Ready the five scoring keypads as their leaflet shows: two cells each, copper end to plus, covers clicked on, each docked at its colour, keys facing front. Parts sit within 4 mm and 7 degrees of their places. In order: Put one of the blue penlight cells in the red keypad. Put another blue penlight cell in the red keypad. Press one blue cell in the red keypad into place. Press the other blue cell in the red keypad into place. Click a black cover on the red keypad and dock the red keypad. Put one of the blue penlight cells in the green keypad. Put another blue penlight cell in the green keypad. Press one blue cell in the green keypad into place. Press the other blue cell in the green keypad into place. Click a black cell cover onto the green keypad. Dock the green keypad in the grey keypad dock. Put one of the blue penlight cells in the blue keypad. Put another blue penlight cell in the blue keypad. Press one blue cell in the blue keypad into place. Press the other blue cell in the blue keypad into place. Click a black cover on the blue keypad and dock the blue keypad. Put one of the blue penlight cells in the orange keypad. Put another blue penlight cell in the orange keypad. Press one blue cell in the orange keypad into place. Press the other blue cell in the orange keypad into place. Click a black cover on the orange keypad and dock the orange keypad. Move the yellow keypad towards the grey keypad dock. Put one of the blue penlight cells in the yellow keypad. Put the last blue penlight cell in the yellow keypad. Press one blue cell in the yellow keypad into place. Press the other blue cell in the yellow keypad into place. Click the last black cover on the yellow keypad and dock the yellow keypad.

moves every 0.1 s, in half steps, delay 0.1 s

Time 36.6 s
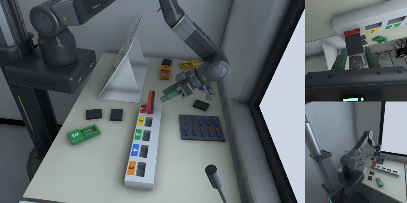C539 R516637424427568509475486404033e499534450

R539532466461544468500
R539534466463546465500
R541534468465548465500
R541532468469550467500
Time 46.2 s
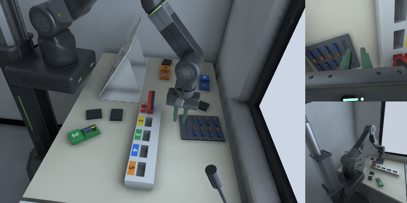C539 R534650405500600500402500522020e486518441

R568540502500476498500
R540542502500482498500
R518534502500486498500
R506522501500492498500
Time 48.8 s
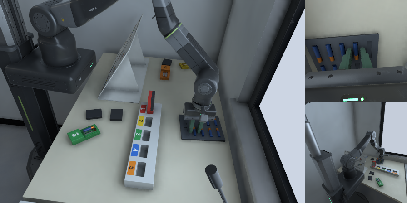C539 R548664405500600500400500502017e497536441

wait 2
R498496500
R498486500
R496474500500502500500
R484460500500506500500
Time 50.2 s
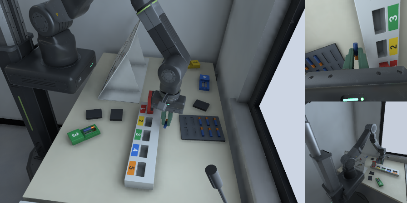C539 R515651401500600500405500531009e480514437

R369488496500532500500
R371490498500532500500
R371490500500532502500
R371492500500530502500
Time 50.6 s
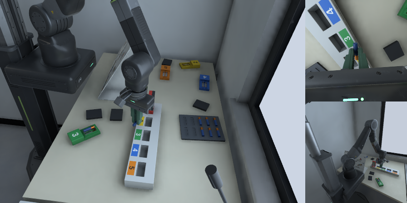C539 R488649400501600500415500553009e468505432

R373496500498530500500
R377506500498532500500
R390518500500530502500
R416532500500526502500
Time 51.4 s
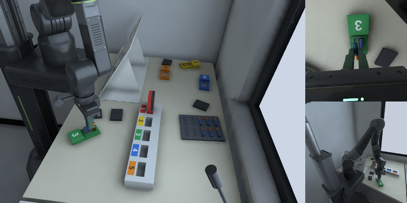C539 R447656400500600501442500582009e455507415

R500504504500502500500
hold
R500498500
R498500502
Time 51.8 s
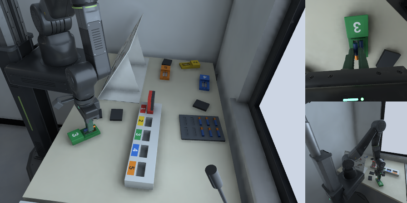C539 R447658400500600500444500583009e457509414

R498506502
R500512502500498500500
R500516502
R500516502
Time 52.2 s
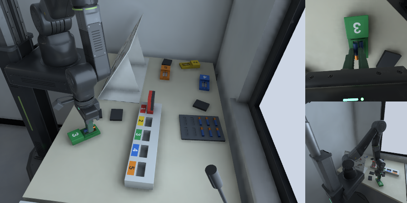C539 R447660400500600500444500583009e457510413

R498512502
R500510502
hold
hold
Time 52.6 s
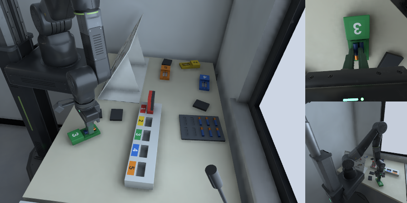C539 R447662400500600501443499583009e459512411

R500500502
R500496502
hold
hold
R498498502
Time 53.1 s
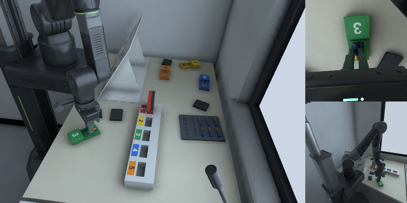C539 R447662400500600500444500583009e458512412

hold
R498498502498500500511
hold
R500498502500500500500
hold
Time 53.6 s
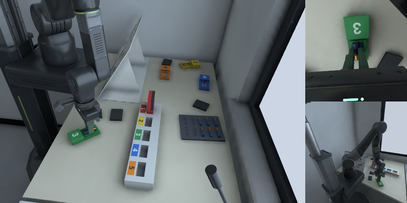C539 R447662400500600500444500583015e459512412

R498498502
R496492504
R497484506
R491488513
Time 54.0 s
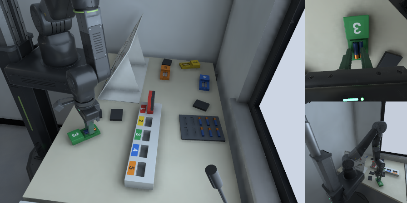C539 R447661400500600500443500582020e458511412

R486498521
R490506517
R497512506
R498514502
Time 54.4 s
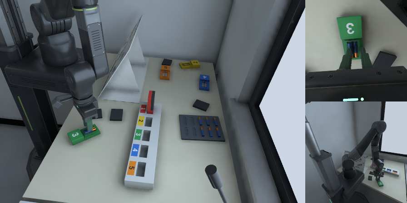C539 R445661403500600500443500582020e458510413

R498514502
hold
R500506500
hold
hold
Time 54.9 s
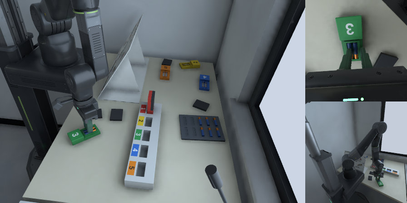C539 R445662403500600500443500582020e459512412

R500488502500500500540
R498472504500502500540
R500464522500508500540
R500466546500518500540
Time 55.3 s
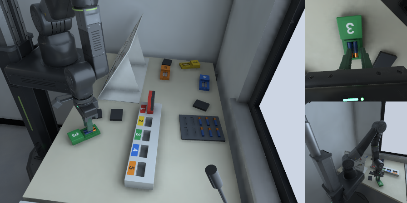C539 R445659403500600500444500583020e458510414

R501480574500526500540
R503496592500532500520
R502512588500534502500
R502520568500532500500
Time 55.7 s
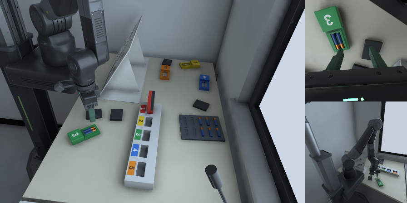C539 R445655417500600500459500591061e463506424

R502524540500526500500
R500522518502518500500
R499514506
hold
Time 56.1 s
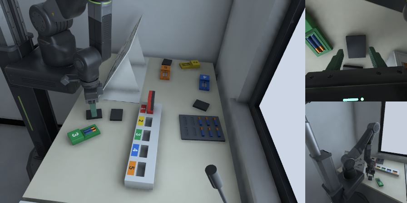C539 R446660427500600500478500598061e474513427

hold
hold
R498510500
R496520500
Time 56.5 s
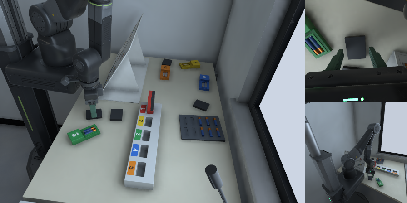C539 R446661427500600500478500598061e475514427

R496524500
R498520502
R498512502
hold
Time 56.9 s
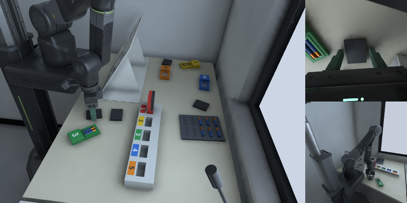C539 R445665427500600501478499598061e479520424

hold
hold
R500500502498502500460
R500500502498502500460
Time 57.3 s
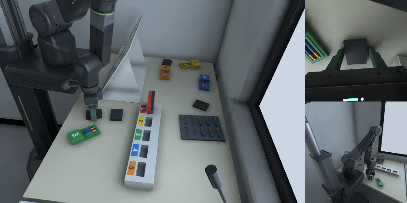C539 R445666427500600500478500598061e479521424

R498500500500500500460
R498498500
R498498502500500500460
R500498502500500500490
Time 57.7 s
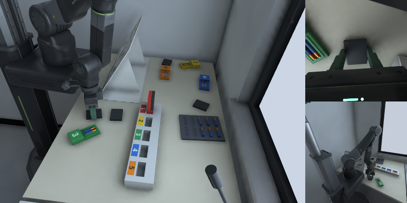C539 R445666427500600500479500598049e479521424

R500494502500500500490
R498482500500500498490
R498466498500496498500
R499452492500492500500
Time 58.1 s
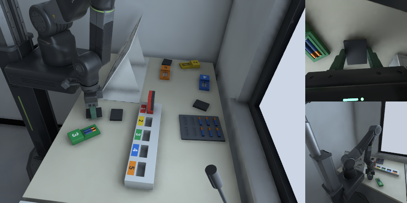C539 R445663427500600500479500598049e478519425

R498448476500486500500
R499452450500480500500
R499464426500474500500
R498482412500470500500
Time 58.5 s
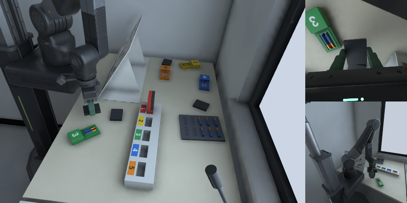C539 R445653419500600500467500594049e465506426

R500500416500470500500
R500514432500474500500
R500520454498480500500
R498522476498486500500
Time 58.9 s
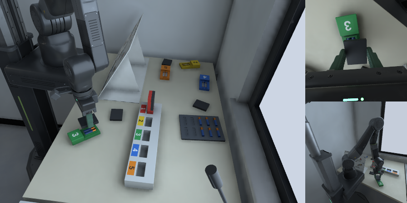C539 R445654403500600501449500586049e454504418

R499518492498490500500
hold
hold
hold
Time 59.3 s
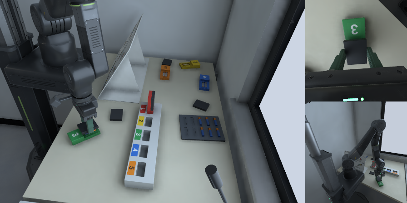C539 R445657401500600500444500583049e455508414

hold
R505506506
R507514507
R505518506
R500518502
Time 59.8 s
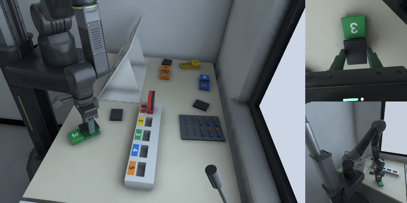C539 R446659401500600500444500583049e457509414

R498516502
R498514502
R500514502
R500514500
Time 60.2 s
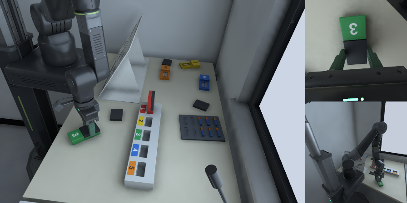C539 R446663401500600500444500583049e459513411

R500514502
hold
R500508502
R500498502
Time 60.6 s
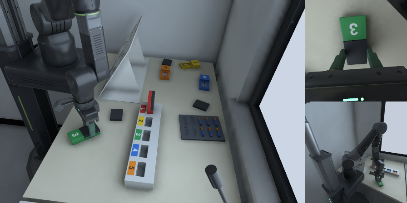C539 R446663401500600500444500583049e460513411

R498488502
R498478502
R498470502
R500468502
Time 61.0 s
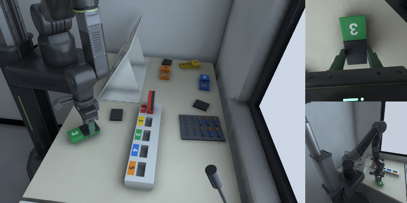C539 R446660401500600500444500583049e458511412

R500480502
R498492502
hold
hold
R509488493500506500500
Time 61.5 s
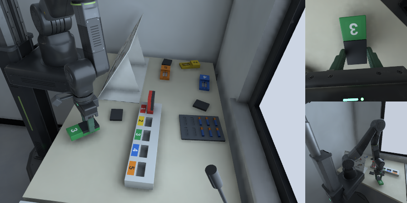C539 R446657401500600500444500583049e456507415

R523480484500512500500
R542484472500518502500
R555496463500522502500
R555514463498522502500
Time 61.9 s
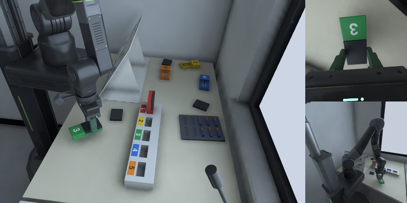C539 R451654398500600500451500587049e456505417

R545526470498522500500
R527528483498518500500
R511526493498512500500
R502520500
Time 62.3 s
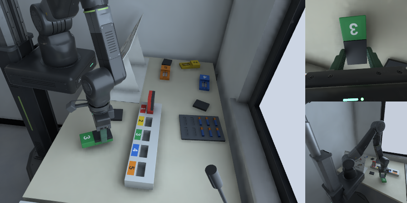C539 R460659391498600500465500594049e461511415

R500514502
R498508502
R498504502
hold
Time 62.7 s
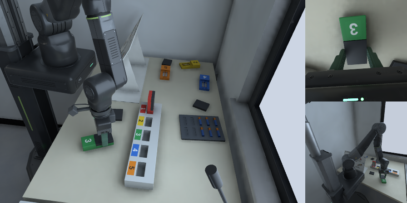C539 R461663391498600499467500594049e463514413

R498500502500500500500
hold
hold
R498500502500500500512
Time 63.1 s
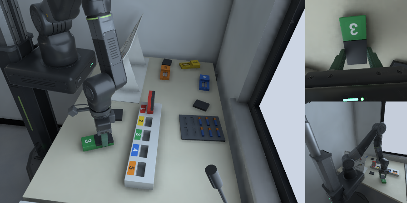C539 R461663391499600499467500594049e463514413

hold
hold
hold
hold
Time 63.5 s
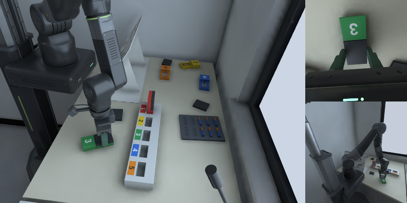C539 R461663391499600500467500594050e463514413

hold
R498498502498500502500
R496498500497500510500
R494498501494500521500
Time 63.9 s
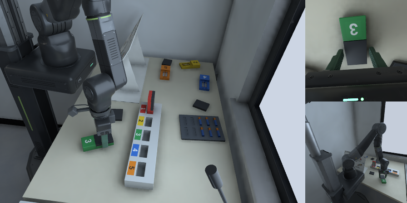C539 R461663391498600499467500594061e463514413

R492496501489500531500
R490494499485500536500
R490494497485500538500
R488494497485500538500
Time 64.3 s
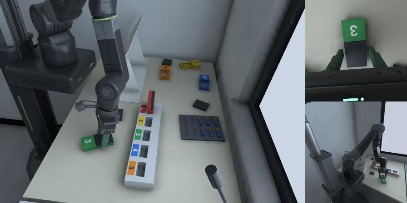C539 R459662390478597493467500594061e469516417

R490496497485500538500
R490496499487500535500
R492496499491500529500
R494496501494500521500
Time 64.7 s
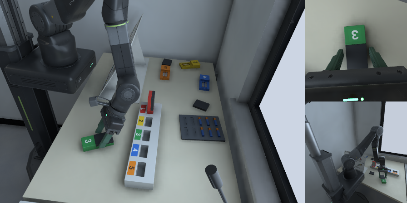C539 R457662389452586483467500594061e477522420

R496498500495500511500
hold
hold
R498498502500500500460
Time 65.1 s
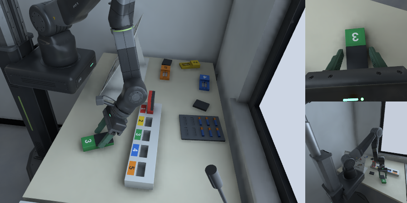C539 R457661389444581480467500594061e481526421

R498498502500500500460
R500498502500500500460
hold
hold
R498500502500500500490
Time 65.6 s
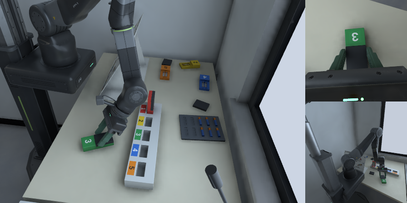C539 R457661389444581481467500594049e481525421

R498498502500500500490
R498488502500500500490
R498476502
R498470502
R498472502
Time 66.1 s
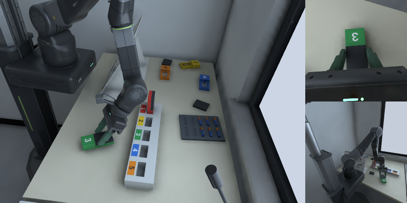C539 R457659389444581481467500594049e480523422

R498482502
hold
hold
hold
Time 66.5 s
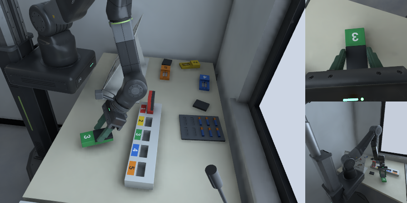C539 R456655389444581481467500594049e478520424

hold
R500490502508490503500
R504482502517480508500
R510474503525470512500
R518472502534464515500
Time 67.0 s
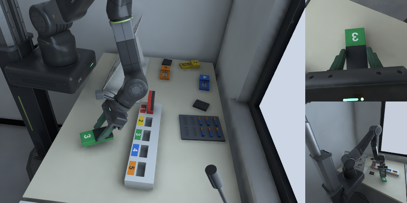C539 R457654389443580481460493592049e478519424

R530470503542456518500
R541472504548450520500
R545476504550448519500
R544478502552448517500
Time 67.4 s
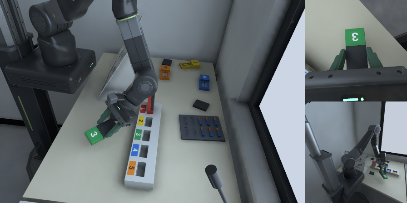C539 R463648390439578486437463568049e479518427

R547480504554448517500
R549480503556448517500
R549480503556450515500
R546480502557452513500
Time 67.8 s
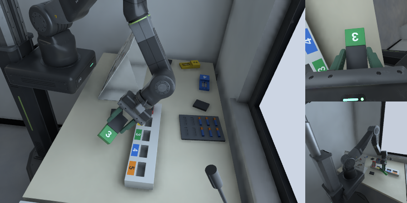C539 R474644390433574492426436520049e482521430

R546480502557452513500
R547480504559452512500
R547480504559452510500
R547480504559454508500
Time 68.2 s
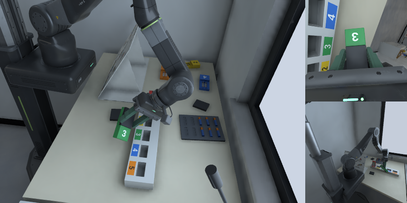C539 R484640390428569498435432466049e486526430

R547482504561456508500
R549484503563456508500
R546488502563458506500
R542494502561460504500
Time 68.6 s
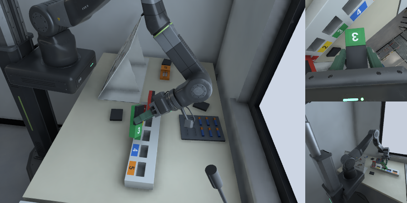C539 R495636391424565504458455421049e491532431

R532504503553466503500
R520512504542472502500
R510514503532480501500
R502512502522486500500
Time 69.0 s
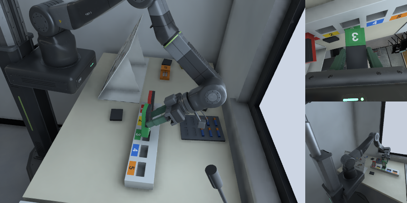C539 R502637391420560508482490402049e495541430

hold
R498500502502498500500
hold
hold
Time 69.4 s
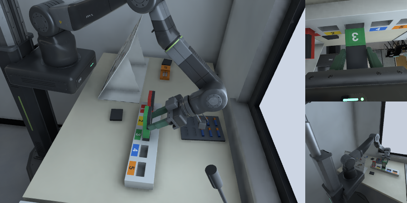C539 R503639391420559509488500401049e496543430

R500504502
R500510502
R498514502
R498516500
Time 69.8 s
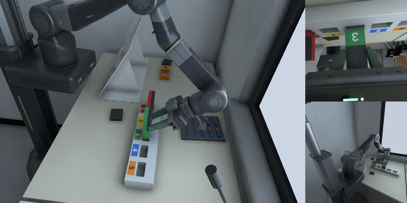C539 R503640391420559509488500401049e496544429

R498522500
R498528502
R498526502
R498522502
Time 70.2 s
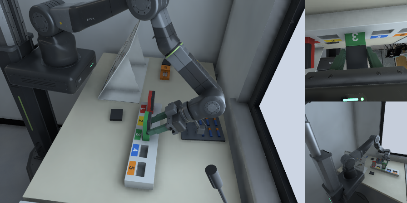C539 R503646391420559509488500401049e497548429

R498516502
R498510502
hold
hold
